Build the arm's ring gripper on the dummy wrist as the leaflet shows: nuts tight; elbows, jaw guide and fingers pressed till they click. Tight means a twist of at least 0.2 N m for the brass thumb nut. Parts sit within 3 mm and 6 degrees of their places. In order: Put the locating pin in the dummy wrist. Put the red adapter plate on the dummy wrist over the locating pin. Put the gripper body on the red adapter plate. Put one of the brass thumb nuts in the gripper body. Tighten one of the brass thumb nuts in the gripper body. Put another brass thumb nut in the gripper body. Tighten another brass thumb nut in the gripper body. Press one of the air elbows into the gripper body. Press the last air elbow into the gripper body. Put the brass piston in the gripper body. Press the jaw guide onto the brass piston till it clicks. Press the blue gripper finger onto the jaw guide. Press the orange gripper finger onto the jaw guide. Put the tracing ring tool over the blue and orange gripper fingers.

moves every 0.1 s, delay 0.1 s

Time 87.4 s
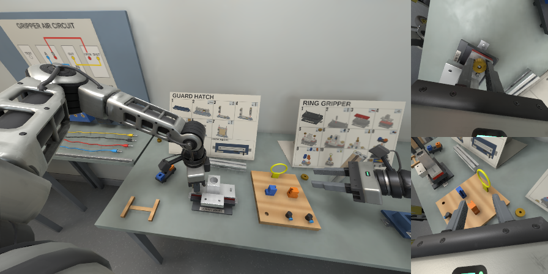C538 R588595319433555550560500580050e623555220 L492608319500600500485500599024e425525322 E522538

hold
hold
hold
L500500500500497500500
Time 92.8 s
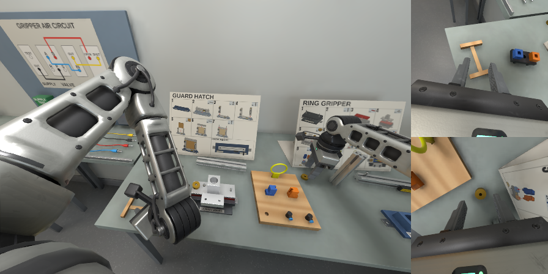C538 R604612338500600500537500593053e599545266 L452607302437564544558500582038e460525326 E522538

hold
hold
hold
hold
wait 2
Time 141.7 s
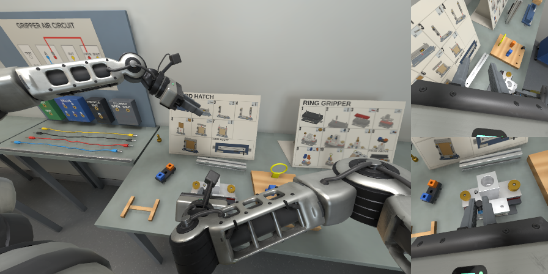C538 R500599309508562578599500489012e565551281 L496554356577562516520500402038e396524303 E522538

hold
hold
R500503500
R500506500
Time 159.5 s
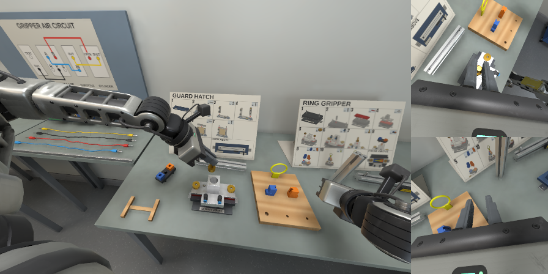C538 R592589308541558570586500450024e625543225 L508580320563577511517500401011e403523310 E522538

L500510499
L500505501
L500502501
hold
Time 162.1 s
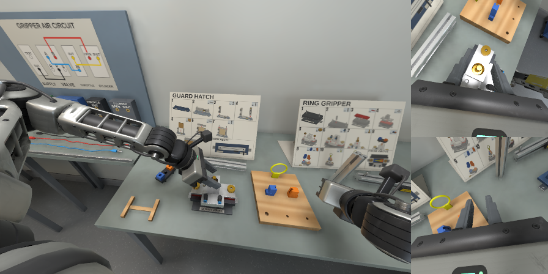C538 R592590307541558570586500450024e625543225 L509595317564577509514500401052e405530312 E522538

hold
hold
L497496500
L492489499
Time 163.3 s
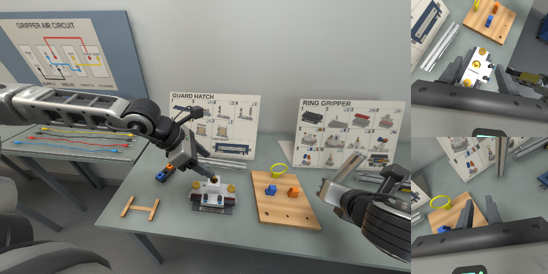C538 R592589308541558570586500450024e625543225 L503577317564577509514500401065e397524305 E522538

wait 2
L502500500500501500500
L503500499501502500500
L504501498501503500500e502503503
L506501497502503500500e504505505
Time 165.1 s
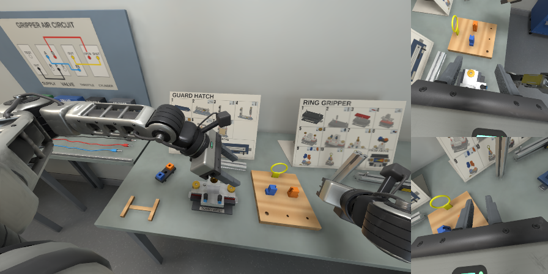C538 R592589308541558570586500450024e625542226 L522575309573568502490513401065e410540315 E522538

L518490496501502491500e511530500
L517489498501501490500e510533497
L515488501500499489500e509535493
L512487505499497489500e508536490
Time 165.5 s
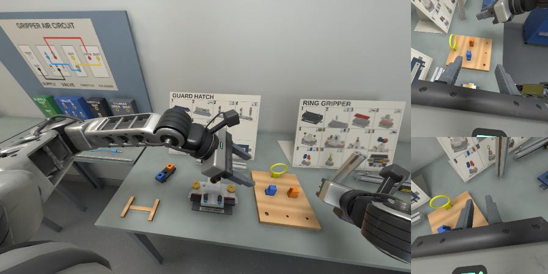C538 R592590307541558570586500450024e625542226 L530571307582558500489516402065e415554315 E522538

L508488510499495490500e507537487
L504490515499493490500e506537483
L500493519498491490500e505537479
L495496523497489491500e504536475
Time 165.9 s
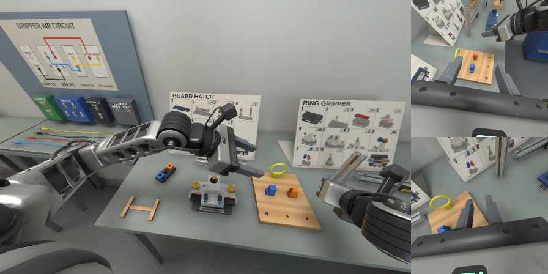C538 R592589308541558570586500450024e625542226 L533565312590543507500516401065e418574307 E522538

L490500527497488493500e503534472
L484504530496486494500e501531469
R500500500 L479510531495485495500e500529466
L473515532495484497500e499527464
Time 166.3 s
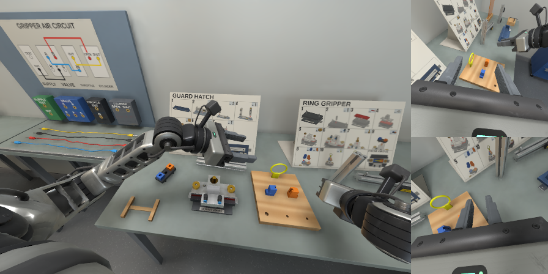C538 R592590307541558570586500450024e625542225 L529565323592535520518510402065e419584298 E522538

L468520532495483498500e498524463
L464525530495482500500e497520462
L460528527494482502500e498517462
L456530523494483503500e497513462
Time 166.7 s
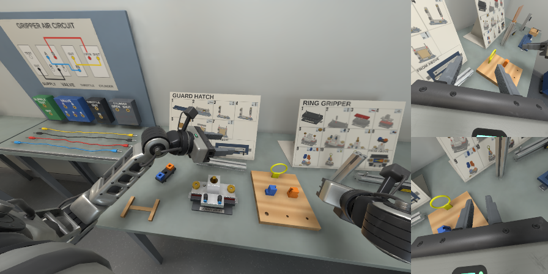C538 R592589308541558570586500450024e625542225 L513575338584535542545500411065e418596277 E522538

L454532518494483504500e496510463
L453533514494484505500e497508464
L453532510494485506500e497505466
L454531506494486506500e497503469
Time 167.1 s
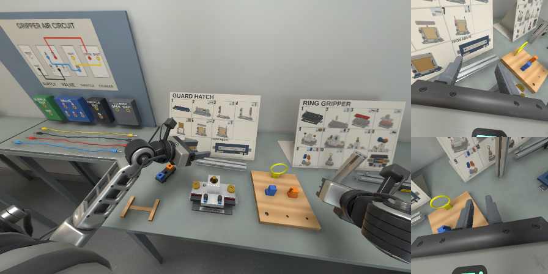C538 R592589308541558570586500450024e625542226 L492590345569545557565496425065e416599262 E522538

L455529503495487506500e497501471
L458526500495488506500e498500474
L462522498495490506500e499499478
L467519497496491505500
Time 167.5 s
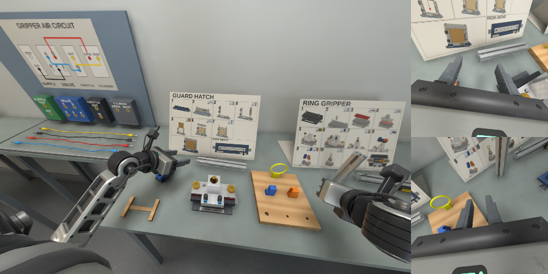C538 R592589308541558570586500450024e625542225 L475601346554554564578497437065e415599252 E522538

L472517496497493505500
L477513496497494504500
L483509497498496503500e501500491
L490505498498497502500
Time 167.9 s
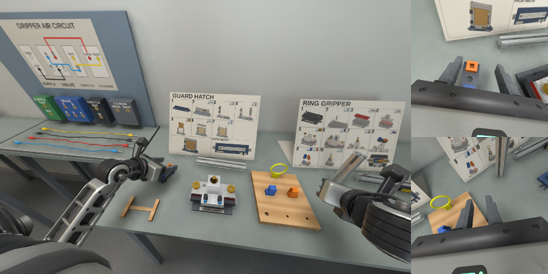C538 R592589308541558570586500450024e625542226 L461608344542561567585500447065e414598244 E522538

L495502499
L499500500500500500500
hold
hold
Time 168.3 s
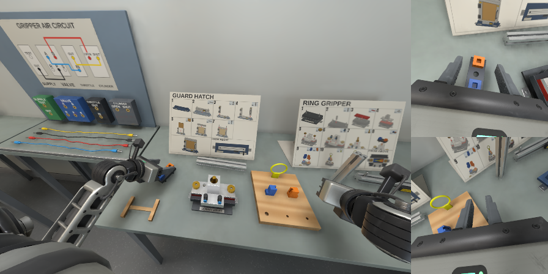C538 R592589308541558570586500450024e625542226 L459609344541562567585500448065e414598243 E522538

L500508500
L500516500
L500518500
L500515500
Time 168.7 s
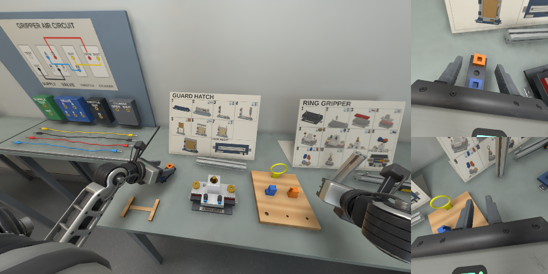C538 R592589308541558570586500450024e625542226 L459614344541563567585500448065e415599241 E522538

L500513500500501500500
L500512500
L500507500
hold
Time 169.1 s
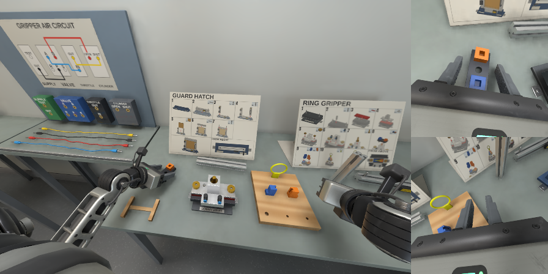C538 R592589308541558570586500450024e625542226 L459619344541563566585500447065e415598240 E522538

hold
L500500500500500500460
L500500500500500500460
L500500500500500500460
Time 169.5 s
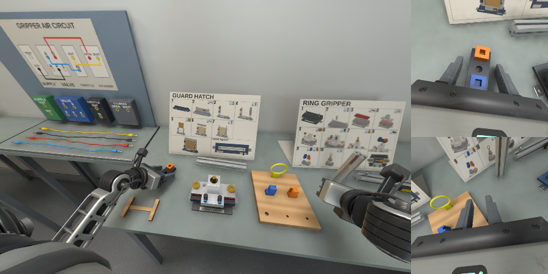C538 R592589308541558570586500450024e625542226 L459619344541562566585500447048e415599240 E522538

L500500500500500500490
L500500500500500500490
L500500500500500500490
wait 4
L501483500500501500500
L505465499500504500500
L519453495500513501500
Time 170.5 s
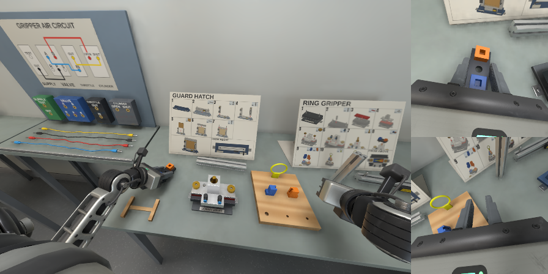C538 R592589308541558570586500450024e625542225 L460617344542563566585500447040e414598241 E522538

L532450490499522501500
L541451486499527501500
L545454482500530500500
L548458477500531499500
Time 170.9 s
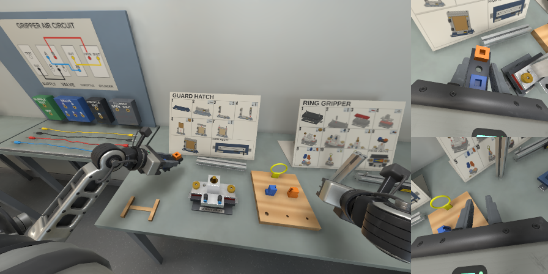C538 R592589308541558570586500450024e625542225 L472596340557564551567500425040e406594258 E522538

L549463473500530498500
L550470470501531498500e515492546
L551480467501532498500e524497542
L548500467500531499500e527503530
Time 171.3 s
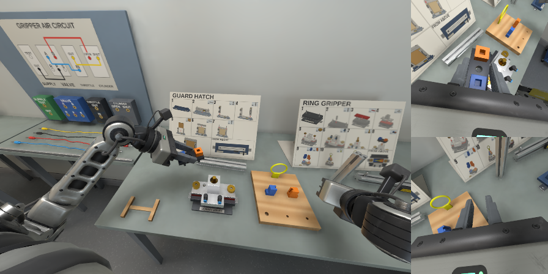C538 R592589308541558570586500450024e625542226 L493580329575563521527500404040e407588280 E522538

L541519471499527500500
L524523482499517499500
L509519493
L502513499500501500500
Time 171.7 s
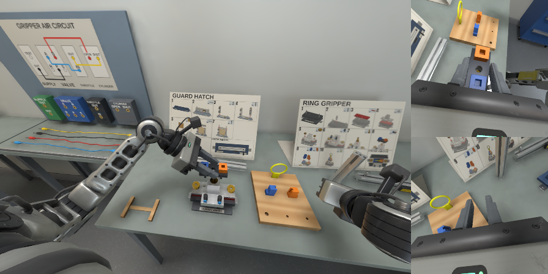C538 R592590307541558570586500450024e625542225 L509585317577563491489500401040e416590288 E522538

L500507500
L500502500
hold
hold
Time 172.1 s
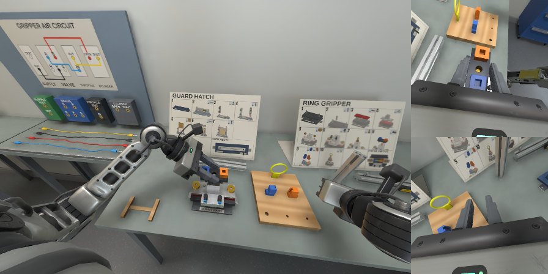C538 R592589308541558570586500450024e625542226 L509589317577563491488500401040e416591286 E522538

L500503500500500499500
L500506500
L500506500
L500505500
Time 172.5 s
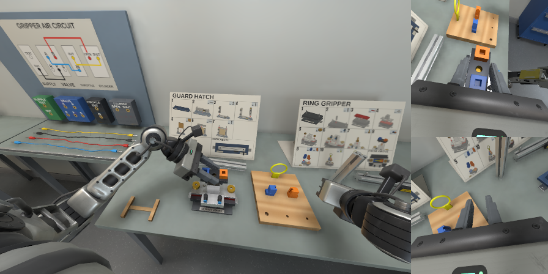C538 R592589308541558570586500450024e625542226 L509590317578562491488500401040e416591285 E522538

L500504500
hold
hold
hold
L500507500
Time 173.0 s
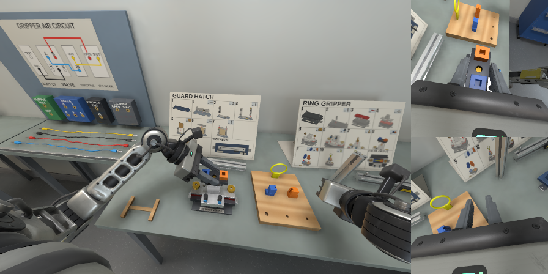C538 R592589308541558570586500450024e625542226 L509592317578562491488500401040e416592284 E522538

L500514500
L500515500
L500517500
L500518500
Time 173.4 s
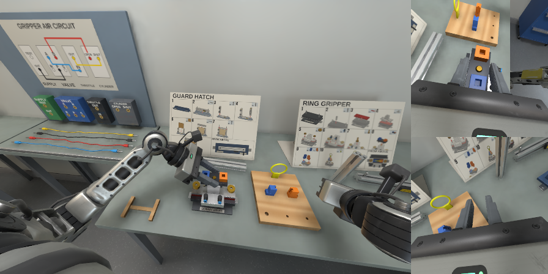C538 R592589308541558570586500450024e625542226 L510594317579561491488501401040e415593282 E522538

hold
hold
L500510500
L500505500
L500501500
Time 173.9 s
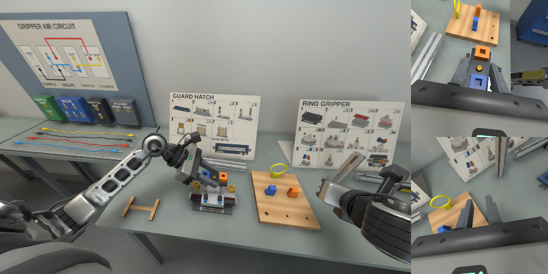C538 R592590308541558570586500450024e625542226 L509595317580560491489501401040e414593282 E522538

L500498500
L500497500
hold
hold
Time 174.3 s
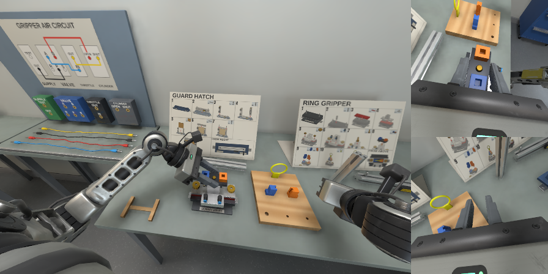C538 R592589308541558570586500450024e625542225 L509594317578562491489500401040e415592283 E522538

R500500500500500500524 L500497500500501500510
hold
hold
R500501500
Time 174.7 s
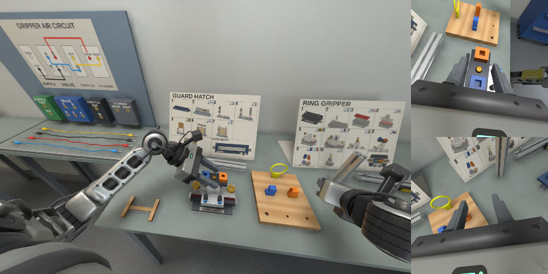C538 R592589308541558570586500450048e625542226 L509593317578562491488500401050e415592283 E522538

R488500506500496500500 L495498501e499501499
R465497516499488501500 L486491502
R448499523499482501500 L476484504500499500500
R443505524499479500500 L468478507500498500500
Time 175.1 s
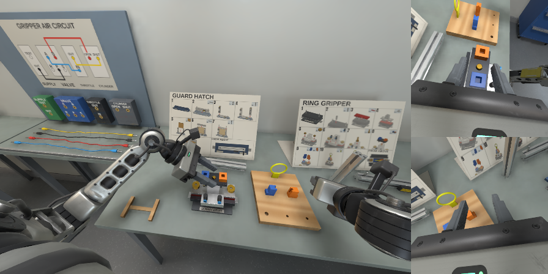C538 R585589311535559573590500457048e623542230 L507592317578562491488500401050e413591283 E522538

R449516520500480500500 L468472515500496500500
R458528516500483500500 L472469527500491500500
R472531511500489500500 L480468539500486499500
R488523505500495500500 L489470547500483498500e504489520
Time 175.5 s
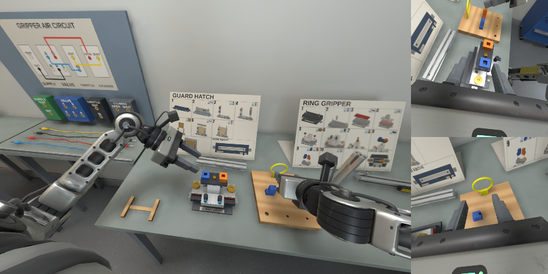C538 R561597320512560579599500486048e617549244 L492578327578562499499500400050e405583287 E522538

R498512500 L494473551500481498500e510491522
R500505499 L497475553500481497500
L497477554501481497500
L496478555501481499500
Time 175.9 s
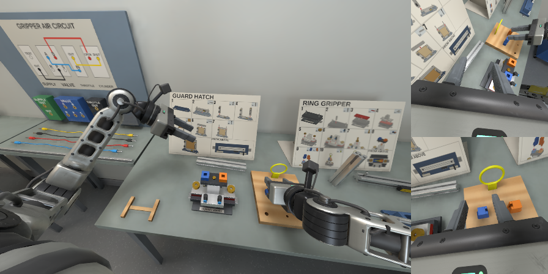C538 R560602321510559580599500488048e616551245 L490568346578560518523500403050e408580294 E522538

L497483542500485500500
L499492520
L500499505501498500500
hold
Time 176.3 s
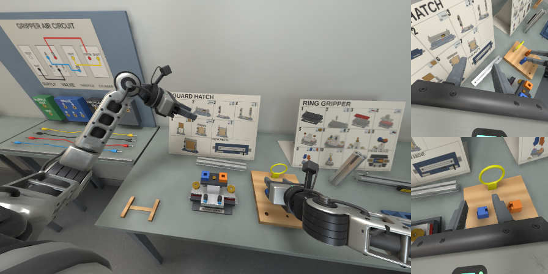C538 R560602321510560580599500488048e616551245 L488561363574559533542499409050e412575302 E522538

hold
R500508500
R500515500
R500517500
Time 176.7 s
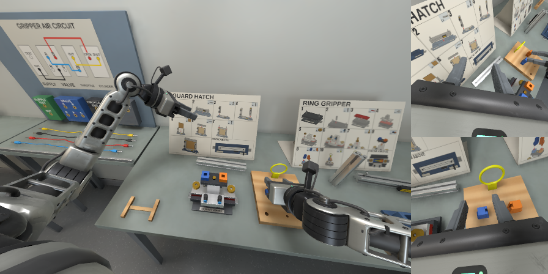C538 R560605321510560580599500488048e616552245 L488561363573559534542500409050e412575302 E522538

R500516500
R500515500
R500512500
R500507500
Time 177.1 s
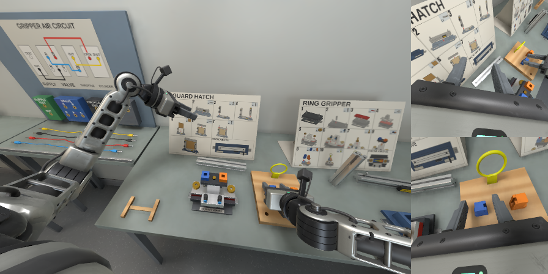C538 R560611321510559580599500488048e615556244 L489561363573558534542500409050e412575302 E522538

hold
hold
hold
R500499500500500500460
R500499500500500500460
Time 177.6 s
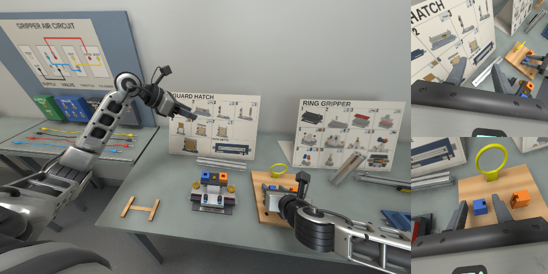C538 R560612321510560580599500488048e614556244 L489561363573559534542500409050e412575302 E522538

R500500500500500500460
R500500500500500500479
hold
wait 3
R500491500
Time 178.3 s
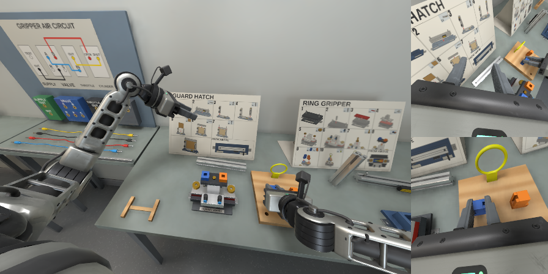C538 R560612321510560580599500488021e614556244 L489561363573558534542500409050e412575302 E522538

R499479500
R493466500
R485457501500499500500
R473454501500497500500e493477521
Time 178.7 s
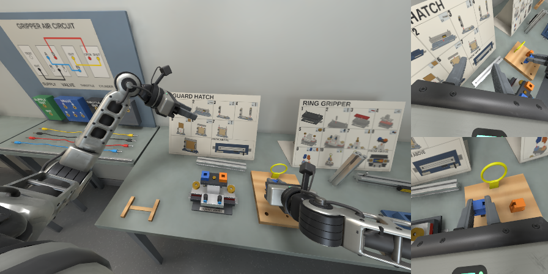C538 R557598321509559580599500489021e615550247 L489561363573558534542500409050e412575302 E522538

R463455501499496500500
R456457501499496500500
R453460501499497500500
R451464500500498500500
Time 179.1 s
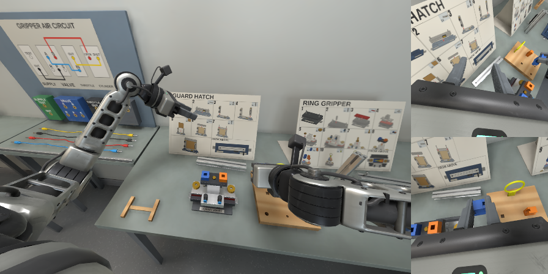C538 R541581322505560580600500494021e609542257 L489561363573559534542500409050e412575302 E522538

R449468499500499500500
R445475499500501500500
R443485498500502500500
R447504498501504500500
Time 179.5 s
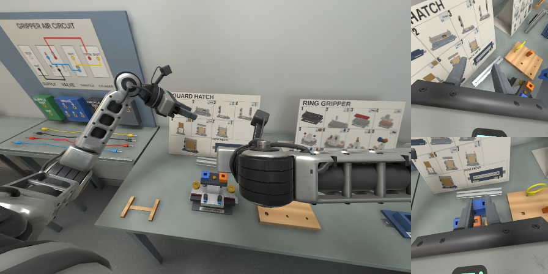C538 R518569321505561579600500494021e591536274 L489561363573559534542500409050e412575302 E522538

R455521498502505500500
R474524498
R491518499500501501500
R500511500500500501500
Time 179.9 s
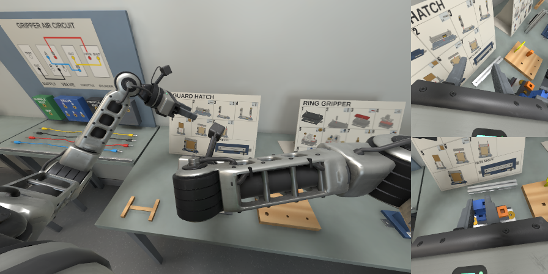C538 R503576320510559580599499489021e570540282 L489561363573559534542500409050e413575302 E522538

R500506500
hold
hold
hold
R501503500
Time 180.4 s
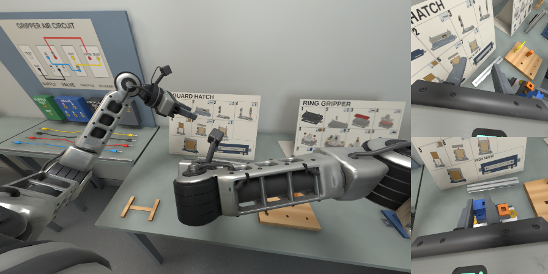C538 R502579320509559580599500489021e569541282 L489561363573558534542500409050e412575302 E522538

R501506500
R501507500
R500506500
hold
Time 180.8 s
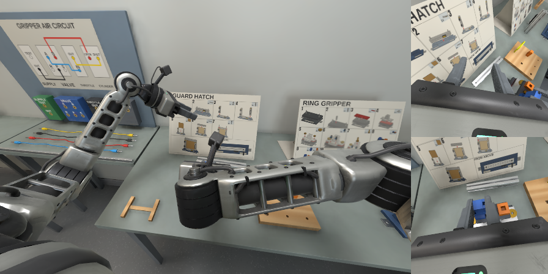C538 R503580320509559580599500489021e569542282 L489561363573558534542500409050e412575302 E522538

R500505500 L500501500
hold
hold
R500504500
R500503499
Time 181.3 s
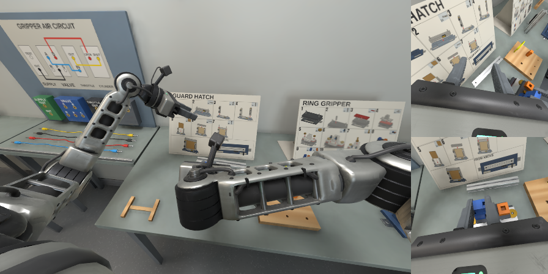C538 R503581320509558581599501488021e569543282 L489561363573558534542500409050e412575302 E522538

hold
R500499500
R500499501
hold
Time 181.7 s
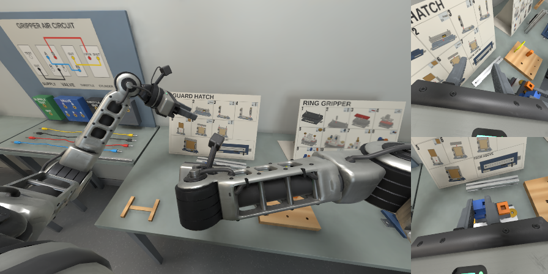C538 R503581320509559580599500489021e569543282 L489561363574558534542500409050e412575302 E522538

R499500500
hold
hold
R500501500
hold
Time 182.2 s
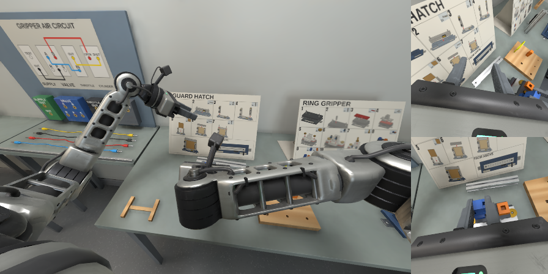C538 R503581320509559580599500489021e569543282 L489561363573558534542500409050e412575302 E522538

hold
hold
R500506500
R500511500
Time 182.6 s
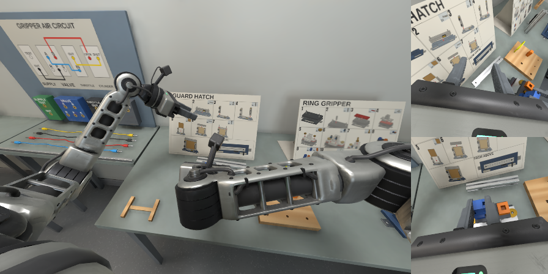C538 R503582320509559580599500489021e569543282 L489561363573558534542500409050e412575302 E522538

R500511500
R500514500
R500514500
R500514500497499500500
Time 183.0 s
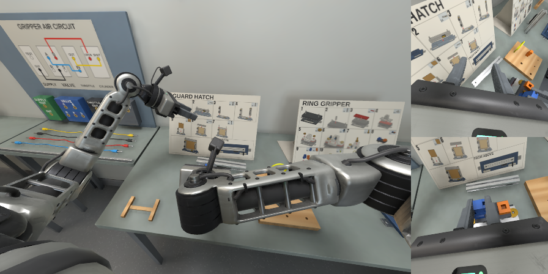C538 R503583321509557581599501488021e569544282 L489561363573558534542500409050e412575303 E522538

hold
hold
R500509500
R500505500
R500501500
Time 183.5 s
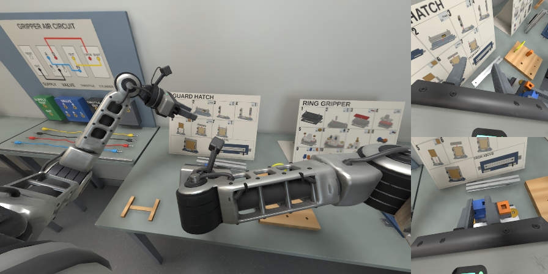C538 R503583320509558581599500489021e569544282 L489561363574558534542500409050e412575302 E522538

R500498500
hold
hold
R500497500499500500511
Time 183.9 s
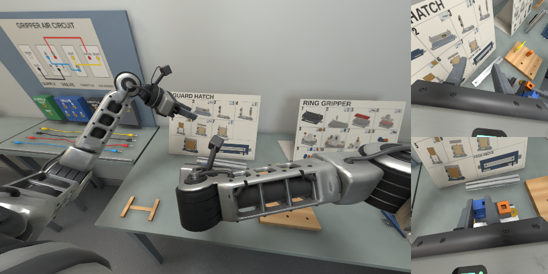C538 R503583320509559580599500489021e569543282 L489561363574559534542500409050e412575302 E522538

hold
hold
R500501499
R500500498
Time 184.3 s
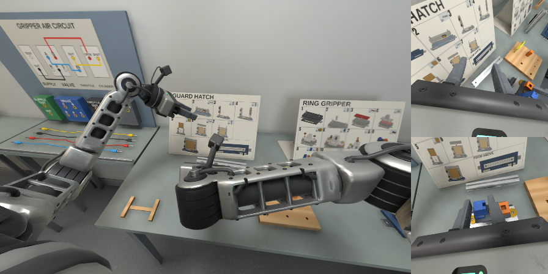C538 R503582320509560580599500489032e569543282 L489561363573559534542500409050e412575302 E522538

R499494489
R500487480
R510480477499500500500
R525477479498500500500e523472496
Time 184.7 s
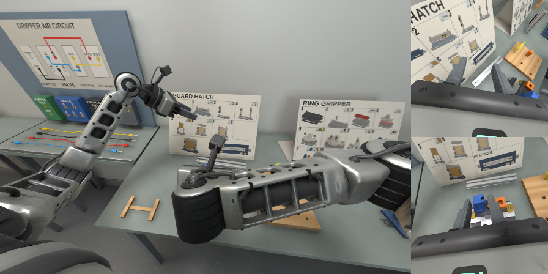C538 R503578314509560580599500489032e569542282 L489561363574558534542500409050e412575302 E522538

R541478488497500500500e541456488
R552481497496501500500e553465478
R557485503496502501500 L500500500e502502501
R558487505496502501500
